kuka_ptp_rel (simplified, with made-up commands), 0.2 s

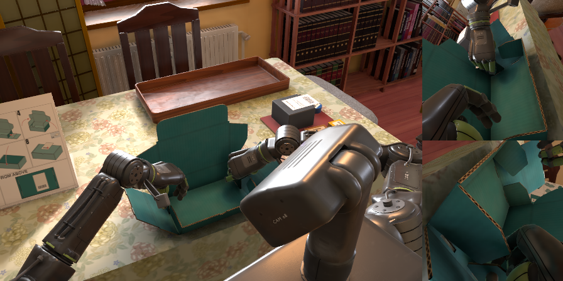R joints 60 62 -60 112 75 -49 -43, 518 -210 782, 54 -10 -83, 20 98 1, 0, tips 18 38 106, 19 52 107, 6 46 61, -10 43 56, -22 42 51. L joints 80 35 -64 106 86 -69 -14, 470 31 871, 20 -3 -98, -19 98 -7, 30, tips 15 -25 124, 24 -69 125, 6 -70 125, -10 -40 66, -21 -39 60. Torso joints 231. Base. Camera -176 300 1544, 69 -43 -58, -55 -83 -5

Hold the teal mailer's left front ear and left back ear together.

R: SET_index({index_x 0.4, index_y 0.5, index_z 1.1})
L: PTP_REL {A1 -2.52, A2 -0.03, A3 -0.96, A4 -0.73, A5 -1.86, A6 1.95, A7 -1.54}
L: GRIP(30.2)
